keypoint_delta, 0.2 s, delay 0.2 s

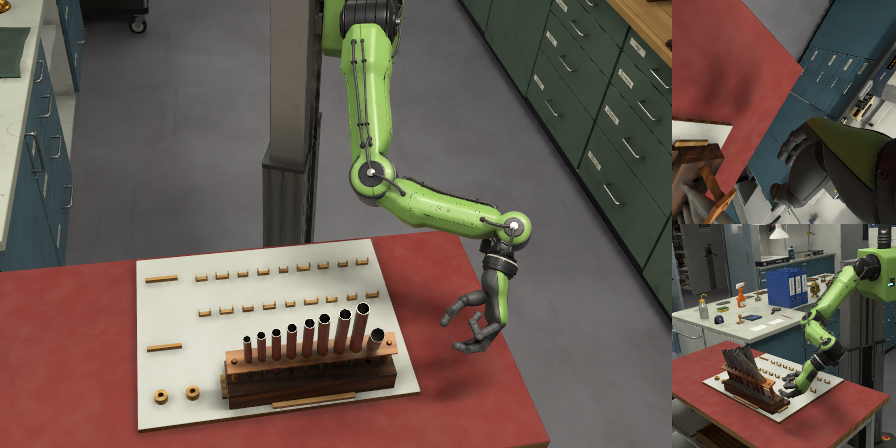R 287 1083 873, -84 33 -44, 54 56 -63, 34, tips 15 22 124, 23 71 125, 7 71 126, -10 40 66. Base. Camera 2167, 4 68 73, 100 -6 0

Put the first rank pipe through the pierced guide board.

R447495450489490556464483548t500500500i500500500m500500500r499500500 B500500500
